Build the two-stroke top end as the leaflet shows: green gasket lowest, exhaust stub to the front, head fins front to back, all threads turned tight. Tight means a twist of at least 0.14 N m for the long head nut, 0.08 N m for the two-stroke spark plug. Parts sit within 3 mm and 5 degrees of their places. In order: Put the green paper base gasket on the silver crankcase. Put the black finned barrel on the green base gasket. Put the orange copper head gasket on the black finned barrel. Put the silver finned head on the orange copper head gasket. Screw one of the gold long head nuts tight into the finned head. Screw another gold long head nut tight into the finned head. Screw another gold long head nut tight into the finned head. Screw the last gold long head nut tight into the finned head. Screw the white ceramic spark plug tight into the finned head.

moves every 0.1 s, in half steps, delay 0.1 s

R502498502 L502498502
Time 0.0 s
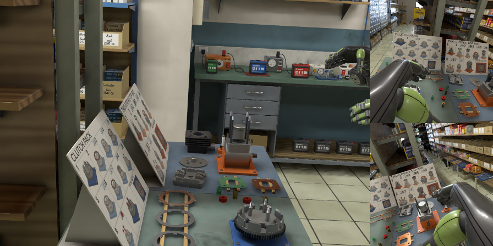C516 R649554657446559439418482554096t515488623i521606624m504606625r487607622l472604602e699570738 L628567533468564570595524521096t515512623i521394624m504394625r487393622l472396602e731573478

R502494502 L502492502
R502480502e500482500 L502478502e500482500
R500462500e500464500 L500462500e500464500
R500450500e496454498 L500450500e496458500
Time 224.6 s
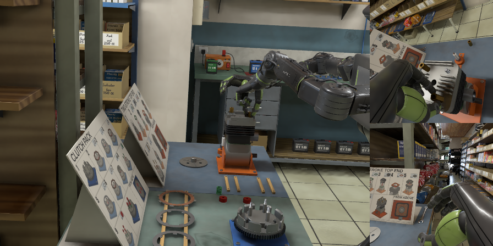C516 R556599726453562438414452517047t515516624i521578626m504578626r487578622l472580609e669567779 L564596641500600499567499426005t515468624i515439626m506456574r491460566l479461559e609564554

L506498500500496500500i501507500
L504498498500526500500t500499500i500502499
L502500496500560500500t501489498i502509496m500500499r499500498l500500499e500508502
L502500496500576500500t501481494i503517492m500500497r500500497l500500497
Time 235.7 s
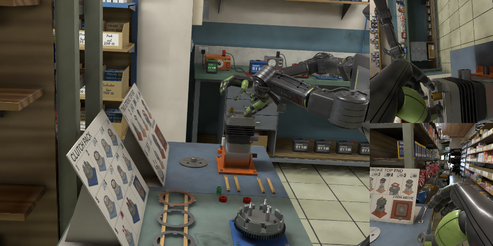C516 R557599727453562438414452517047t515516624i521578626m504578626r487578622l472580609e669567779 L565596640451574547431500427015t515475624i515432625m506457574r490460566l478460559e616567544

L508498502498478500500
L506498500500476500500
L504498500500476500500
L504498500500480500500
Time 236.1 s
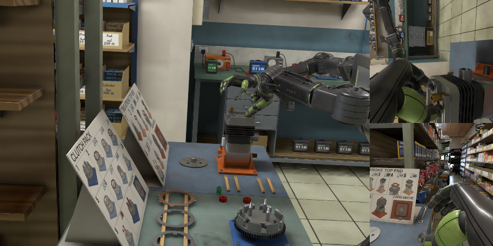C516 R557599727453562438414452517047t515516624i521578626m504578626r487578622l472580609e669567779 L566596640446575538443500418015t515475624i515432625m506456574r490460566l478460559e617564542

hold
hold
hold
Lt500496500i500505500
hold
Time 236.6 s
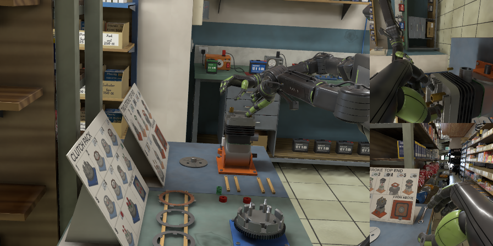C516 R557599727453562438414452517047t515516624i521578626m504578626r487578622l472580609e669567779 L566596640443575533450500413015t515475624i515432625m506456574r490460566l478460559e618562541

Lt500496500i500505500
Lt499497500i500505500
Lt499497500i500505500
Lt500497500i501506500
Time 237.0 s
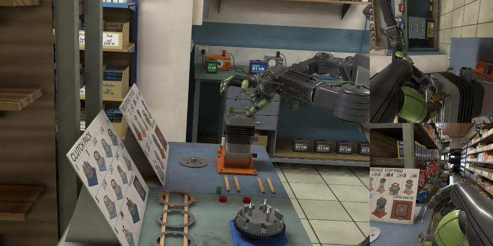C516 R557599727453562438414452517047t515516624i521578626m504578626r487578622l472580609e669567779 L566596640443575533450500413008t515470624i516438626m506456574r490460566l478460559e618562541

Lt500496500i501506500
Lt500496500i500501499
Lt501496499i501507498
Lt502480492i504522490m500500498r500499498l501500499
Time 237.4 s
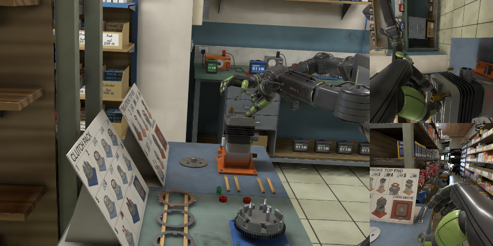C516 R557599727453562438414452517047t515516624i521578626m504578626r487578622l472580609e669567779 L566596640443575533450500413003t515467625i516442626m506456574r490460566l478460559e618562541

Lt504466483i507536480m500500497r500500497l501500497
Lt505460478i509541473m500500497r500500497
L502498496502502500500i509540474m500500497r500500497l501500498
L502498496500512500500m500500497r500500497l501500498
L500498496500520502500i509541473m500500497r500500497l500500498e492508510
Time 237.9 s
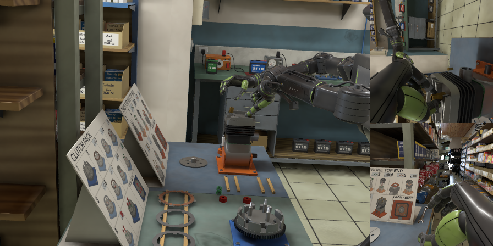C516 R557599727453562438414452517047t515516624i521578626m504578626r487578622l472580609e669567779 L566596640443575534449500414000t515465624i516444625m506456571r490460562l479460556e618563541

L500498494500526502500m500500497r500500497l500500498
L500498494500528500500
L500498494500530500500m500500497r500499497l500499498
L500498496500532500500
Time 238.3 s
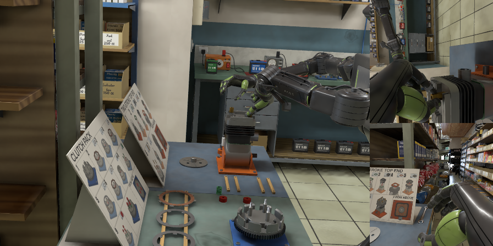C516 R557599727453562438414452517047t515516624i521578626m504578626r487578622l472580609e669567779 L565596640449575543435500424000t516464623i516443626m506456567r490460559l479460554e616565543

L500498496500534500500t503464480i510543472m500500497l500499498
L502498496500532500500
L502498496500524500500m500499498r500499499l500499499
L504498498500514500500
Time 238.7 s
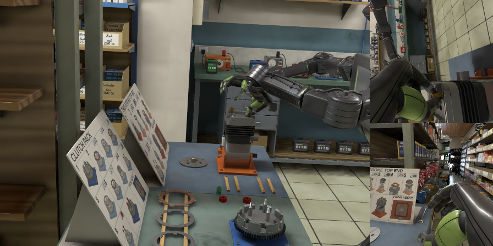C516 R556599727453562438414452517047t515516624i521578626m504578626r487578622l472580609e669567779 L565596640461575554419500441000t518463623i516442626m507456564r490459557l478459551e613568548

hold
Lt500465481i510544471r499498499
hold
hold
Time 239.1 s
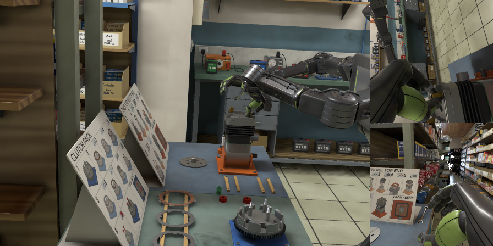C516 R556599727453562438414452517047t515516624i521578626m504578626r487578622l472580609e670567779 L565596640464575556416500446000t518463623i516442626m507455563r490458556l478458551e612569550

L504498498500508500500e494492508
L502498496500514500500
L502498496500516500500
L502498496500516500500
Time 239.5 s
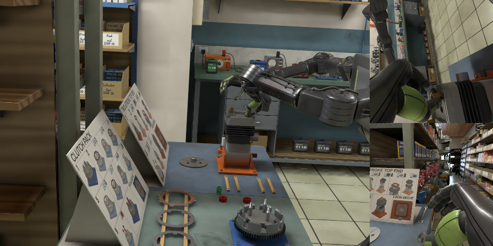C516 R556599727453562438414452517047t515516624i521578626m504578626r487578622l472580609e670567779 L565596640467574558413500450000t518463623i516442626m507455563r489457556l478458551e611568551

hold
L504498498500504500500
Lt499466481i510544470
hold
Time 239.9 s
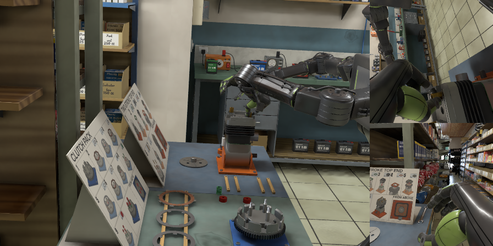C516 R556599727453562438414452517047t515516624i521578626m504578626r487578622l472580609e670567779 L565596640471574560410500457000t518463623i516442626m507455563r489457556l478458551e610568554

Lt498473487i507536480
Lt499490497i502513496
Lt500501500i500499500
Lt500503500i499497500
Lt500504499i499495499
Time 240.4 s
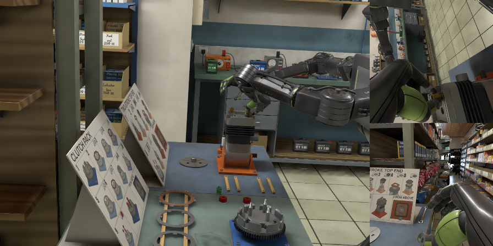C516 R557599727453562438414452517047t515516624i521578626m504578626r487578622l472580609e670567779 L565596640471574560410500457001t518464623i516441626m507455563r489457556l478458551e610568554

Lt498510501i499490499m500502503r500502504l501502503
Lt497511501i499492499m500501503r500501504l500501503
Lt498505501i500496500m500501507r500502507l501502505
Lm500499505r500500504l500501503
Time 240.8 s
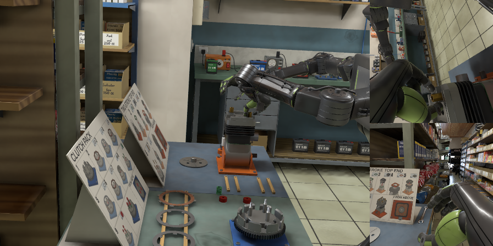C516 R557599727453562438414452517047t515516624i521578626m504578626r487578622l472580609e669567779 L565596640471575560410500457015t516474624i515432625m507456565r490459559l478459553e610568554

Li500501500m500500503r500500503
Lt499499500m500500502r500500502l500500502
Li500501500m500500502r500500502
Lm500500502r500500502l501500502
Lm500500502
Lm499500502r500501501l501500501
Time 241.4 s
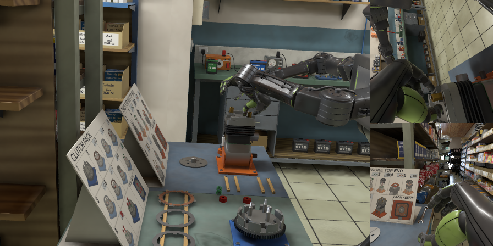C516 R557599727453562438414452517047t515516624i521578626m504578626r487578622l472580609e669567779 L565596640471574560410500457015t515474624i515432625m507457572r490459565l479461559e610568554

Lm499500502
hold
L502486496m500500501
L502464492498498500500
L506454476498490498500t500501500i500499500
L510466452496478494500
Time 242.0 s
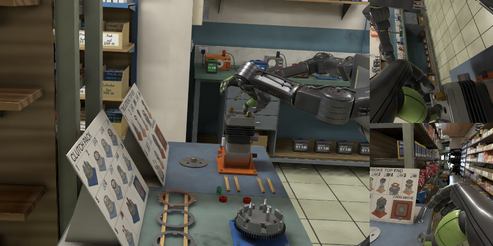C516 R557599727453562438414452517047t515516624i521578626m504578626r487578622l472580609e669567779 L565593639471575560410499457015t515474624i515432625m506457574r490460566l479461559e610566554

L512478430496470492500e540484438
L514482420496466492500e548484434
L514484418496464490500e552488436
L514484420494464490500e554488442
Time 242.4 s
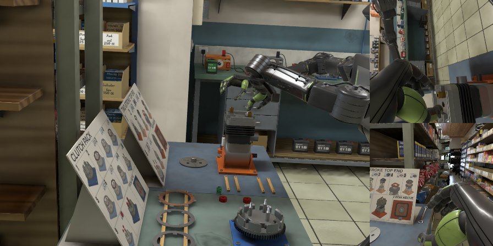C516 R557599727453562438414452517047t515516624i521578626m504578626r487578622l472580609e669567779 L567587626463578551421502439016t515475624i515431626m506457574r490460566l479461559e618563541

L514486422494464490500e554488448
L512484422494464490500e556488452
L512484420494464490500e556488456
L512484420494466492500e556490460
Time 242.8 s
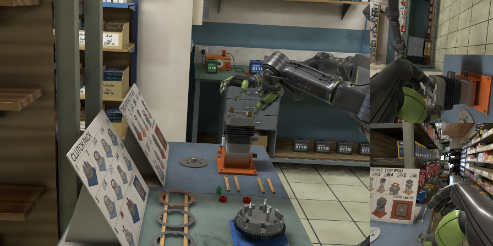C516 R557599727453562438414452517047t515516624i521578626m504578626r487578622l472580609e669567779 L569585609457583536440505420016t515475624i515431626m506457574r490460566l479461559e630560529

L512484420494466492500e554490466
L512484420496464490500
L512486420494464490500
L510484420494464492500
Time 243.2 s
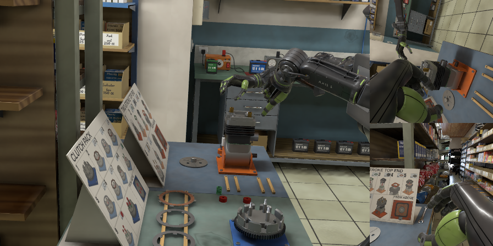C516 R557599727453562438414452517047t515516624i521578626m504578626r487578622l472580609e669567779 L571582591455587522464505407016t515475624i515431626m506457574r490460566l479461559e642558521

L510484422494464492500
L512488422496464490500
L510494424496464490500
L510502424498464490500
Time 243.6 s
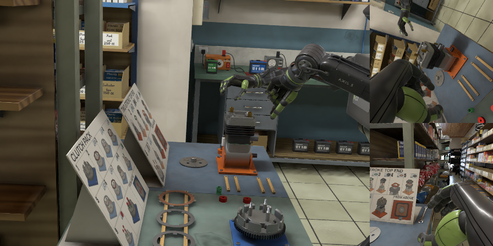C516 R557599726453562438414452517047t515516624i521578626m504578626r487578622l472580609e669567779 L573579573458590507490503400016t515475624i515431626m506457574r490460566l479461559e652558517

L510514426500464492500
L510524428502464492500
L508534430504464492500
L508542432506464492500
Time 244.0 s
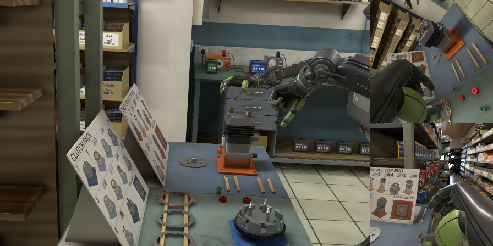C516 R557599726453562438414452517047t515516624i521578626m504578626r487578622l472580609e669567779 L574581559463593497514503401016t515475624i515431626m506457574r490460566l479461559e661559514

L508546434506464492500
L508548436508464492500
L508548436508464494500
L508548434506464494500
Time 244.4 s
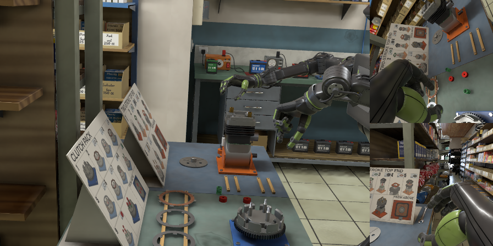C516 R557599726453562438414452517047t515516624i521578626m504578626r487578622l472580609e669567779 L576592542471595492544506410016t515475624i515431626m506457574r490460566l479461559e670561512

L510548434506464494500
L510546436508464492500
L508546436508464492500
L506548434508464494500
